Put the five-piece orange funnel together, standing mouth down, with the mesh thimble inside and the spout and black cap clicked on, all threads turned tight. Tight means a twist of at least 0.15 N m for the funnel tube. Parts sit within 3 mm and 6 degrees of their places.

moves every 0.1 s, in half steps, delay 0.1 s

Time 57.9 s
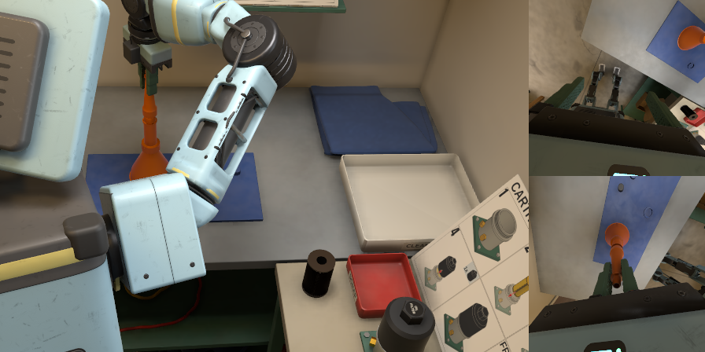C545 R461718525500600500559500419016e512651468 L399692458500600499593500536110e332667434

R500510500
R500510500
R500512500
R500512500
R500512500
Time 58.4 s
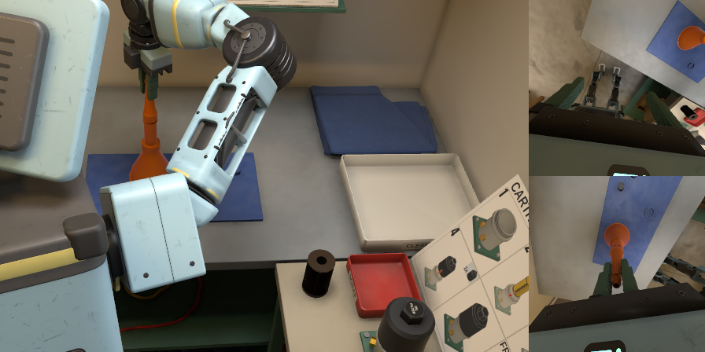C545 R461721525500600500559500419016e512652468 L399692458500600499593500536110e332667434

R500512500
R502516499
R502520499
R501502502
hold
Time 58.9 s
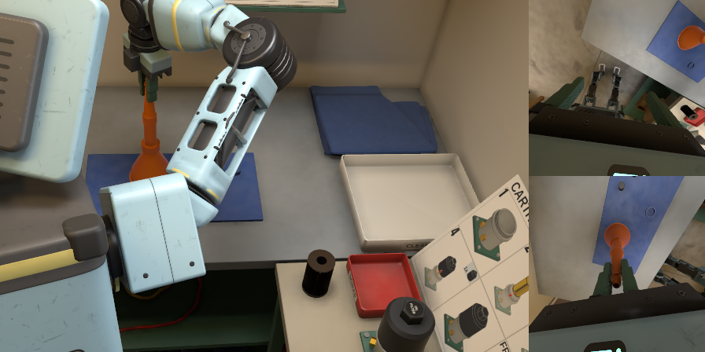C545 R461722524500600501559501419016e512653468 L399692457500600499593500536110e332667434

hold
hold
hold
hold
R500500500500500500519
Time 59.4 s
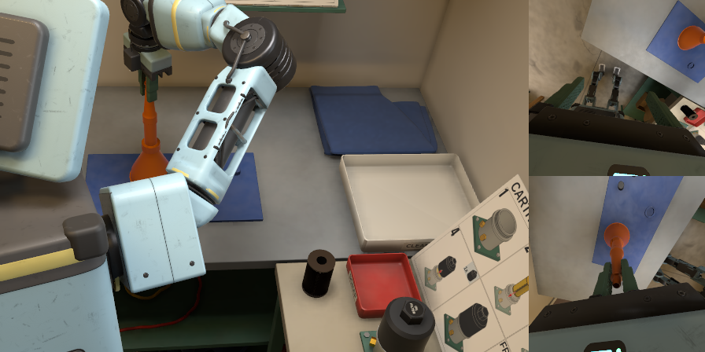C545 R461722525500600500559500419016e512653468 L399692458500600499593500536110e332667434

hold
hold
R500498500
hold
hold
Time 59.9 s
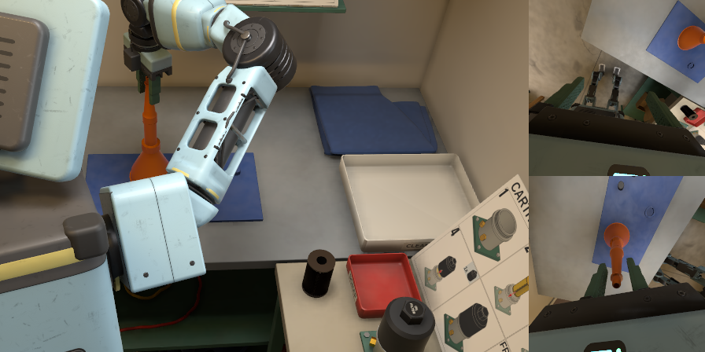C545 R461722524500600500559500419035e512653468 L399692458500600499593500536110e332667434

hold
hold
R500466500
R504432502500500500503
R520418506500504500500
R542424513500508500505
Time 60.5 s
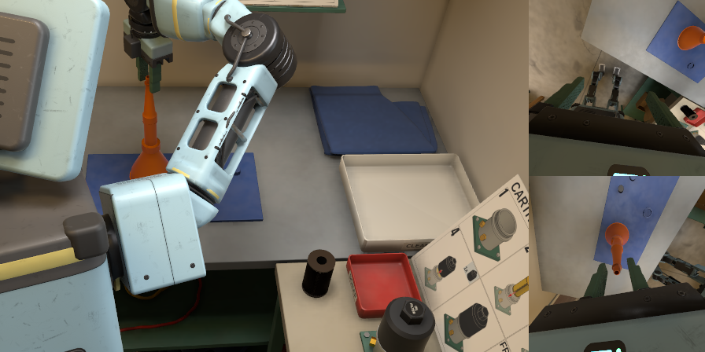C545 R461712525500600500559500419038e512650467 L399692458500600499593500536110e332667434

R570444523500510500500
R586472529500512500503
R583514527500512500500
R569550521499510498503
R550580517499510498500
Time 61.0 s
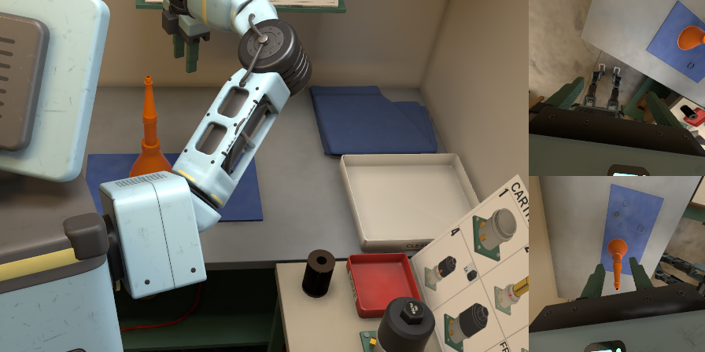C545 R481705531499600500550500414047e518650463 L399692458500600499593500536110e332667434

R535594513502512499503
R528600510502512499500
R530598509500510500504
R528598510500510500500
R528600510500512500503
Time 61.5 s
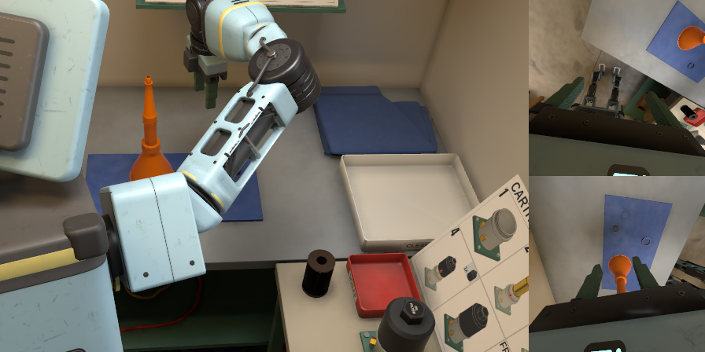C545 R491731534500600500541500409054e523660466 L399692458500600499593500536110e332667434

R528600510501512502500
R528596510503510501503
R526584507502510499500
R520568506500510500500
R512538504
